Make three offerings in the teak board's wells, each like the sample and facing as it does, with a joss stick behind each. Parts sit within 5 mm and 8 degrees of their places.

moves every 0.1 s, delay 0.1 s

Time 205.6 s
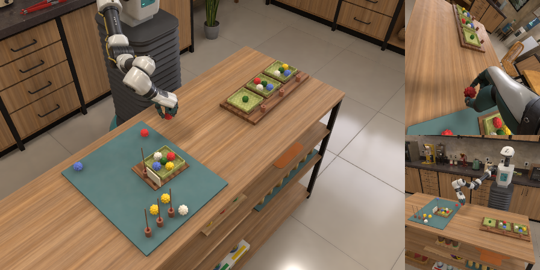C545 R469746532500600500598500519014t515526624i515566625m507544564r490542558l478541552e416720594

R516498501
hold
hold
hold
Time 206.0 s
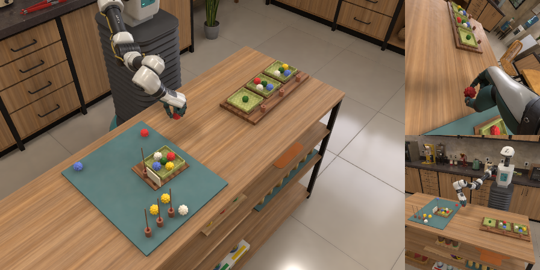C545 R475746531500600500598500518014t515526624i515566625m507545564r490542558l478542552e422717595

hold
hold
B500502507
B500506518
B501510532
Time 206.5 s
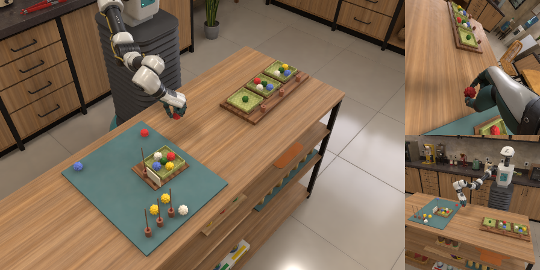C545 R475746532500600500598500518014t515526624i515566625m507544564r490542558l478541552e423717595

R502497503 B501514544
B501517556
B501520565
B501522571
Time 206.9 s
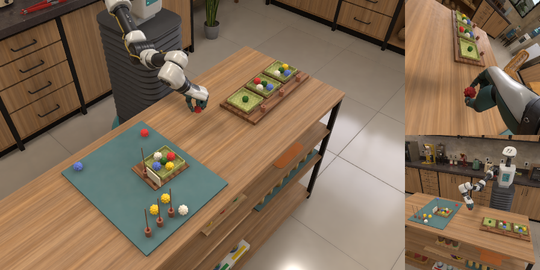C545 R500746543500600500595500530014t515526624i515566625m507544564r490542558l478541552e440717600

B501524576
B501525579
B500525579
B500524577
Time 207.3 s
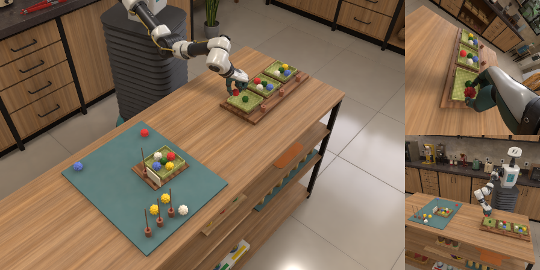C545 R540746572500600500587500550014t515526624i515566625m507544564r490542558l478541552e469717614

B501522571
B501520565
B501517554
B500514545
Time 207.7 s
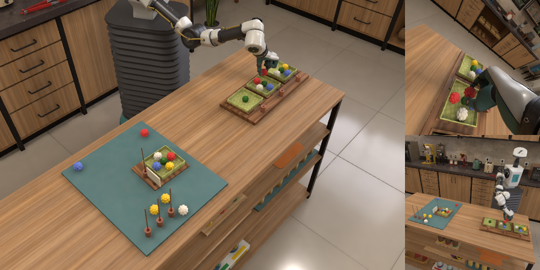C545 R572746606500600500574500567014t515526624i515566625m507544564r490542558l478541552e494717633

B500510532
B500506520
Rt501507498r500501500
hold
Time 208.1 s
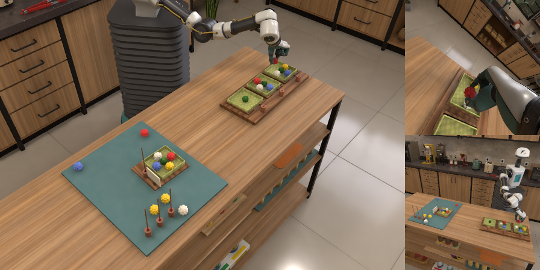C545 R584745626500600500567500574014t515526624i515566625m507544564r490542558l478541552e504717644

hold
hold
hold
hold
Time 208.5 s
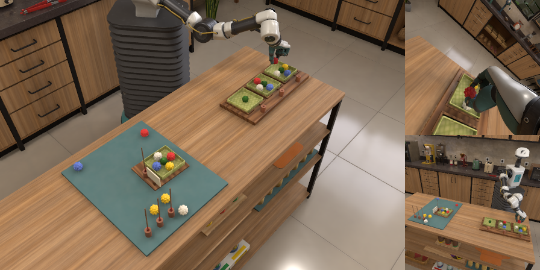C545 R584746625500600500567500574014t515527624i515566625m507544564r490542558l478542552e504717644

hold
hold
R503504508500499500500
R507511515
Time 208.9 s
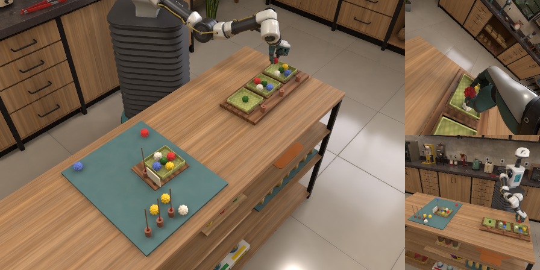C545 R584746626500600500567500574014t515527624i515566625m507544564r490542558l478542552e504717644

R506519514500499500500
R501522507
R499520502
R499513501
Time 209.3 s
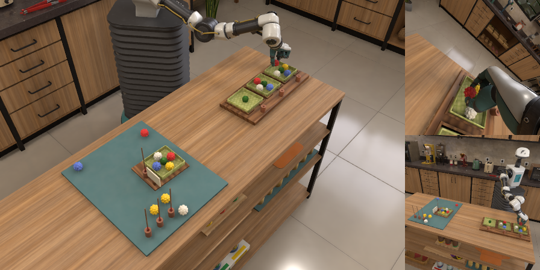C545 R587753630500600500566500575014t515527624i515566625m507544564r490542558l478541552e505719647

R499507501
R498503502
hold
R499498501
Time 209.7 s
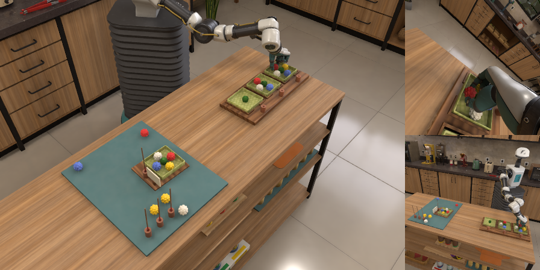C545 R587758630500600500566500575014t515527624i515566625m507544564r490542558l478542552e504720647

hold
R499498501
Rt501505500i500495499
R499499501t500502500i500498500
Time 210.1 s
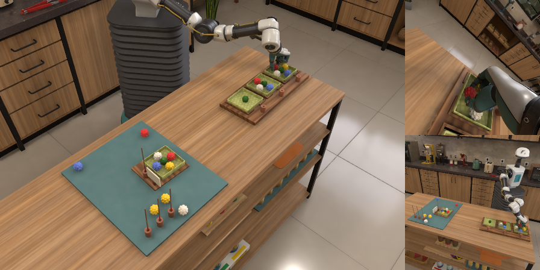C545 R587758630500600500566500575014t515527624i515566625m507544564r490542558l478541552e505720647

Rt500499500i500501500
Rt500497500i501503500
Rt500495500i501505500
R499494501t500491500i500509500m500499505r500498503l500499502
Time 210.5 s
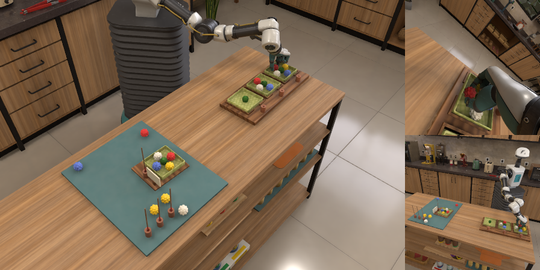C545 R587758630500600500566500575017t515525624i515568626m507544564r490542558l478542552e505720647

R499489501t500494500i499507500m500500506r500499504l501497503
R497480500m499500506r500500504l500499503
R492474498500499500500m499500505r500500504l500500502
R480474490500498500500m500499504r500500502l500500502
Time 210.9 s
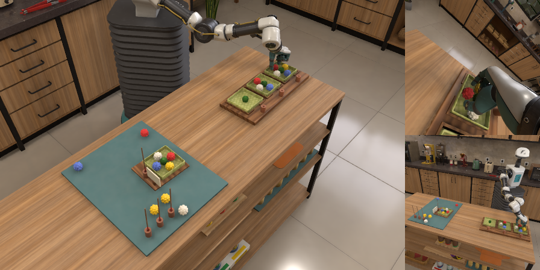C545 R587755629500600500566500575027t515518624i515576626m507544570r490541561l478539555e505719647

R467480482500498500500r500500502
R457487476500497500500r500500502l501500502
R453491475500497500500
R451495474500496500500l500500502
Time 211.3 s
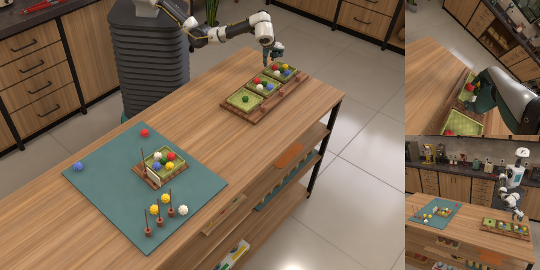C545 R575747623500600500564500577027t515517624i515577626m507543574r490541564l478539557e497723639

R453498475501496500500r500499501
R455501475501497500500l500500501
R459502477501497500500l501500501
R466503482
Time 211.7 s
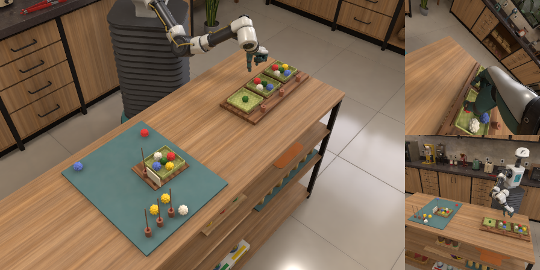C545 R556746612501600500560500580027t515517624i515577626m507543574r490540566l478539559e477726623

R474502487500498500500
R486501494
hold
R499498501
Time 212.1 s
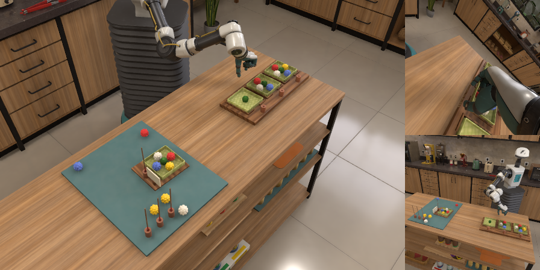C545 R545748606501600500558500582027t515517624i515577626m507543574r490540566l479539560e465723615

hold
hold
B501497493
B502492481
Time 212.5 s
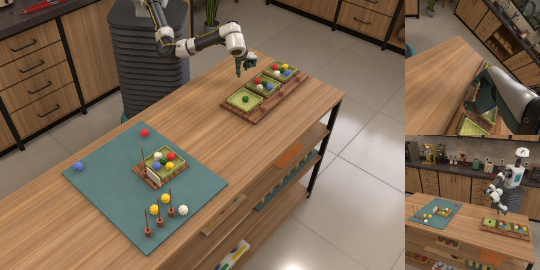C545 R545748606501600500558499582027t515517624i515577626m507543574r490540566l479539560e465723615

B503485467
B504479455
B505474443
B505471434
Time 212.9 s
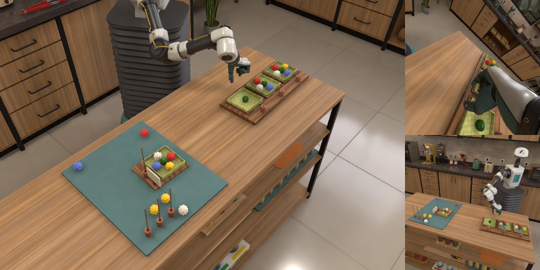C545 R535747592501600500564500577027t515517624i515577626m507543574r490540566l479539560e456723608

B505468427
B505466424
B506465422
B506466422
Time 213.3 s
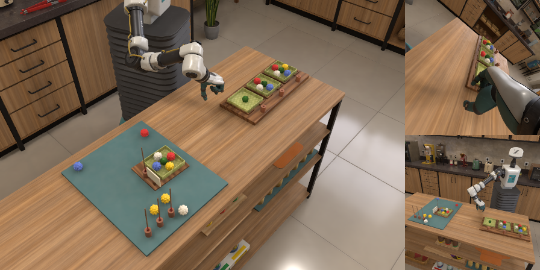C545 R505748560501600500578499562027t515517624i515577626m507543574r490540566l479539560e430723593

B506467425
B505469431
B504473440
B504478449
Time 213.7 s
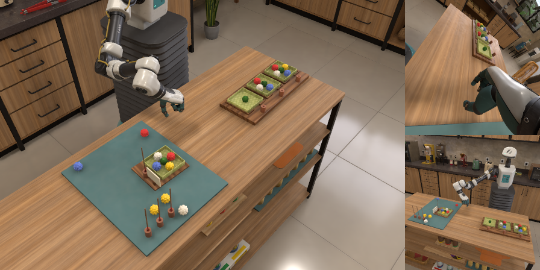C545 R467748535501600500590499544027t515517624i515577626m507543574r490540566l479539560e401723583

B503483461
B502489475
hold
hold
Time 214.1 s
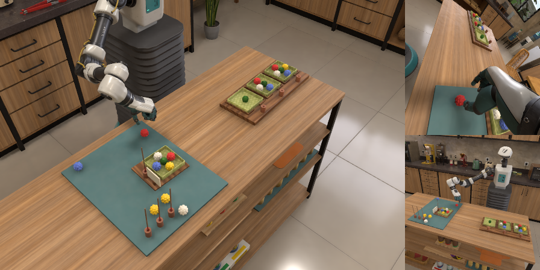C545 R444748525501600500595499533027t515517624i515577626m507543574r490540566l479539560e384723581

R501498502
hold
hold
hold
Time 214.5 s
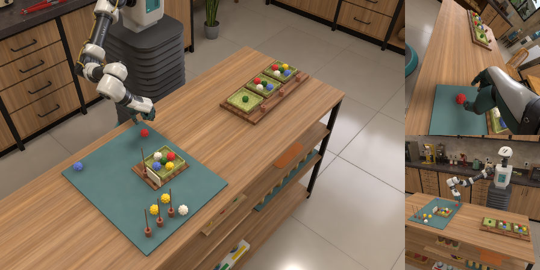C545 R444747526501600499595500532027t515517624i515577626m507543574r490540566l479539560e384723581

hold
hold
hold
R498506500
R497513498500500501500
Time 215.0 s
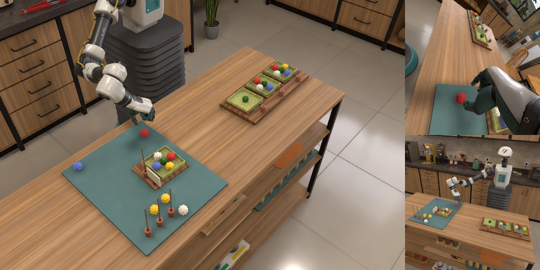C545 R443748525501600500595499532027t515517624i515577626m507543574r490540566l479539560e384723581

R497512498
R499506500
hold
R500499502
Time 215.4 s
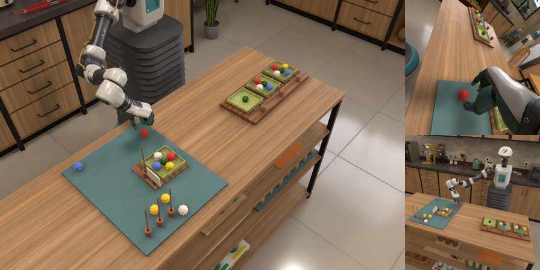C545 R442752524500600500595500532027t515517624i515577626m507543574r490540566l479539560e385724581

hold
hold
R500512501t500505500i500494500
R500525500
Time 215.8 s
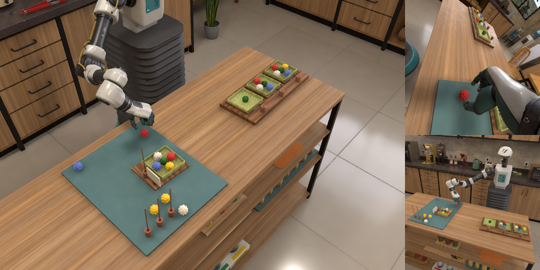C545 R442753524500600500595500532027t515517624i515576626m507543574r490540566l479539560e385725581

R499524501t500505500i500494500
R499512501t500504500i500494500
Rt500504500i500494500
Rt499504500i500493500
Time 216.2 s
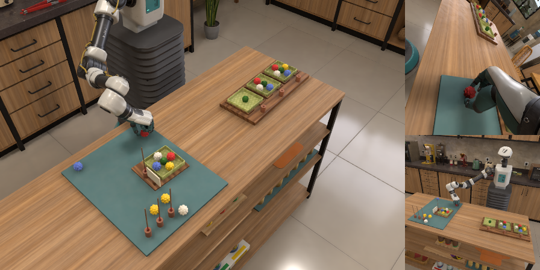C545 R442762524500600500595500532017t515523624i515568626m507543574r490540566l479539560e385728583

Rt499504500i500496500
R500498501t500503499i500495498
Rt501507498i501492497m500500497r500500497l500500497
hold
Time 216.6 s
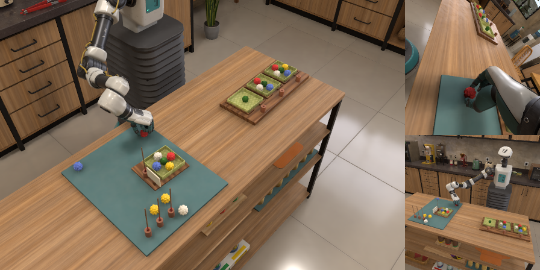C545 R442762524500600500595500532015t515524625i515565625m507543574r490540566l479539560e385728583

R500497502t501509498m500500497r500500497
R500492502i501493499m500500497r500500497l501501498
R502486501m500500497l501501498
R508478501m500500497r500500497l500501498
